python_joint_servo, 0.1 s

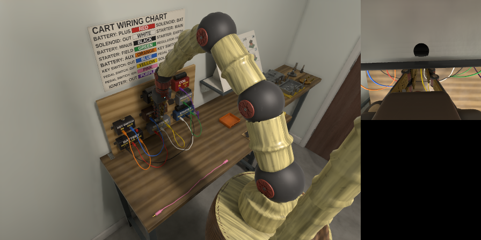R joints 17 34 14 88 2 33 -8, 700 -198 1097, 20 -4 -98, -19 -98 0, 21. Torso joints 402. Camera 45 434 1833, 47 -59 -65, -78 -63 1
arm.servo_j([0.297, 0.589, 0.239, 1.540, 0.037, 0.568, -0.133])
arm.gripper.move(0.021)
torso.move(0.402)

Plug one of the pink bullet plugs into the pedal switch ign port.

arm.servo_j([0.303, 0.514, 0.256, 1.615, 0.025, 0.555, -0.044])
